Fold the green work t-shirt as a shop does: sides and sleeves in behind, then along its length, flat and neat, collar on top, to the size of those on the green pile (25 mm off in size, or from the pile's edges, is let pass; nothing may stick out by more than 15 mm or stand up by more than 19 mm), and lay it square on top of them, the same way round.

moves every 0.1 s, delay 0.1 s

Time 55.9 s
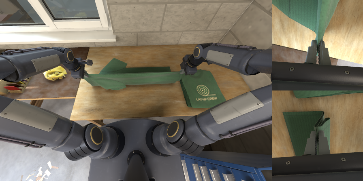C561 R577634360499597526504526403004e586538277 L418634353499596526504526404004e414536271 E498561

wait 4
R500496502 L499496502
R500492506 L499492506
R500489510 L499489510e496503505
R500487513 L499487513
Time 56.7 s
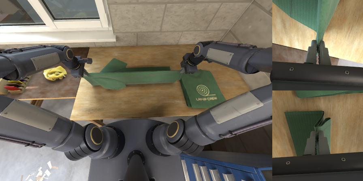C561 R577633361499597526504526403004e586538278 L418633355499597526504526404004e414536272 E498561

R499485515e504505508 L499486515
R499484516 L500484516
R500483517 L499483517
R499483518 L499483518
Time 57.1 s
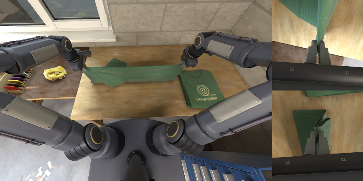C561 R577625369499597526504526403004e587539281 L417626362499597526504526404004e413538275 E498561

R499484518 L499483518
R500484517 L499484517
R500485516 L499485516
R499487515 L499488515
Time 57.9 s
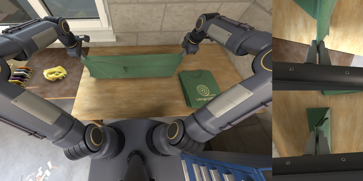C561 R577615382499597526504526403004e587543290 L417615375499597526504526404004e413541283 E498561

hold
hold
hold
hold
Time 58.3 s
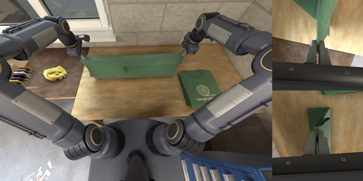C561 R576615382499597526504526403004e587543290 L417615376499596526504526404004e413541284 E498561

hold
hold
hold
hold
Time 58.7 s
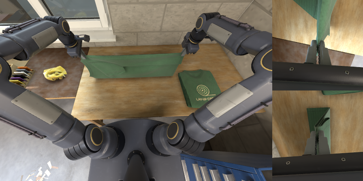C561 R577615382499597526504526403004e587543290 L417615376499596526504526404004e413541284 E498561

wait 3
R501502496 L500502495
R501505492 L500505491
R501507489501500500500 L500506489
R500508488 L500507489501500500500
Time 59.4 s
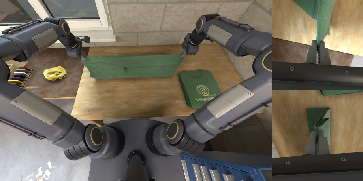C561 R577616381499597526504526403004e587542289 L417616375499596526504526404004e413540282 E498561

R500508488501500500500 L500509488
R501509488 L500509487
R501510487501500500500 L500509487501500500500
R501511486 L500511486
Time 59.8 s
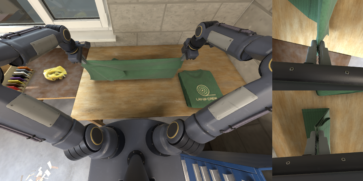C561 R577620376499596527504527404004e587541285 L417620369499596527504527404004e413539279 E498561

R501512485501500500500 L500512485501500501500
R501512485502500500500 L500513485501500501500
R501512485 L501513485502500500500
R501514485501500500500 L501513484
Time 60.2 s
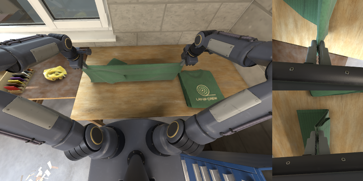C561 R577626370499596529504529404004e587539281 L417626364498596529503529404004e413538275 E498561

R501514484501500500500 L501514484501500500500
R500515484502500500500 L500515484502500500500
R500515484502500500500 L500515484
R501515483502500500500 L500516483502500500500
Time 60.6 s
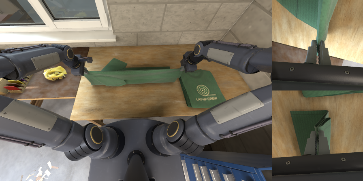C561 R577632363499595531504531405004e586538277 L418632357499595531503531405004e413536271 E498561

R501516483502500500500 L501516483
R501516483502500500500 L501515483502500500500
R501516483 L500516484502500500500
R501516483502500500500 L500517483502500500500
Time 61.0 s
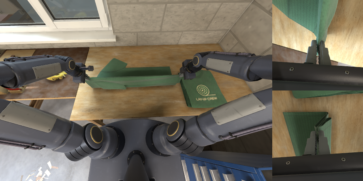C561 R577640356499594534504534406004e586537274 L418639350499594534503534406004e414536269 E498561

R501516483 L501516482502500500500
R501516483502500500500 L500515483502500500500
R502516483503500500500 L500516483502500501500
R501515483 L501516483502500501500
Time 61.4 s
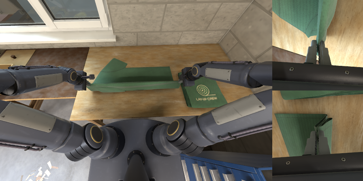C561 R578646350498593536504536407004e586537273 L418646344499593536504536407004e414536268 E498561

R501516483502500500500 L501516483502500500500
R501516484502500500500 L500516484502500500500
R501515484502500500500 L500515484502500500500
R501514484 L501515484
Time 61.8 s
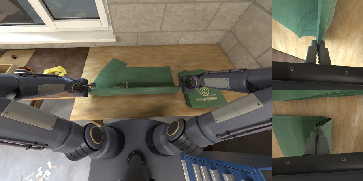C561 R578654342498592539504539408004e586537274 L418655336498592539503539408004e414536270 E498561

R500511488501501500500 L502513487e520496520
R500507492 L501508491501500500500e530494523
R500506493 L499504493e529495519
R500506493 L499503493e522498515
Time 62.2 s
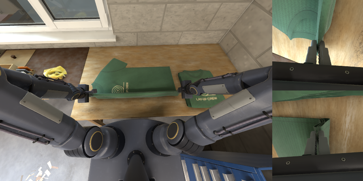C561 R578659337498591541503541409004e583536278 L419660331499592540503540409004e422534277 E498561

R500506492e482497515 L499505493
R501508489501500500500e479498519 L498509490
R502511487 L499512487501500500500
R502512487501500499500 L500513486
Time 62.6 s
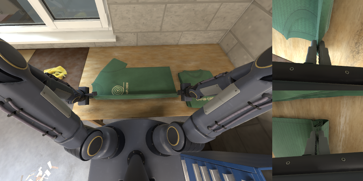C561 R578663334498591541503541409004e576536285 L419663328499591541504541409004e431535285 E498561

R502512487 L500512488501500501500
R502511487 L499511488
R501511488501500500500 L500510488
R500510489 L500510488
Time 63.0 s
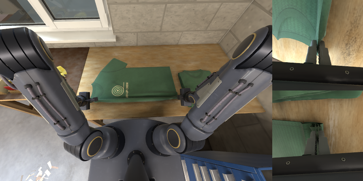C561 R579669328499591542504542409004e571538294 L419669322498591542503542409004e436539296 E498561

R501509490 L500510490501500500500
R501508491 L500509491
R501507492 L500506492
R500503495 L500503495
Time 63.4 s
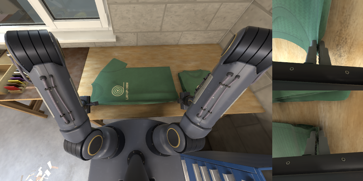C561 R579672325498591542504542410004e570542302 L419673318498591542503542410004e437545305 E498561

hold
hold
hold
hold
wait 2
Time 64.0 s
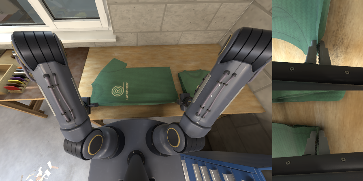C561 R579674323498591542504542409004e570543303 L419674317498591542503542410004e437546306 E498561

hold
hold
R500500499
R500500499500500500522 L500500499500500500522
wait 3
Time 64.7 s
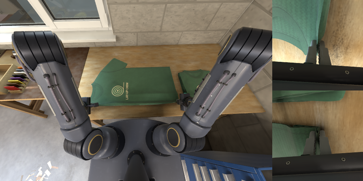C561 R579674323498591542504542409014e570543304 L419674317498591542503542409004e437546306 E498561

hold
hold
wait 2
R500499499 L500499499
R500498498 L500498499
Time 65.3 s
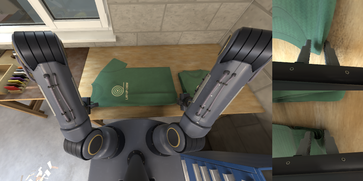C561 R579674323498591542504542409026e570543304 L419674317498591542503542409026e437546307 E498561

R500496497 L500496498
R500492496 L500492496
R500488494 L501488494
R500486492 L501486492
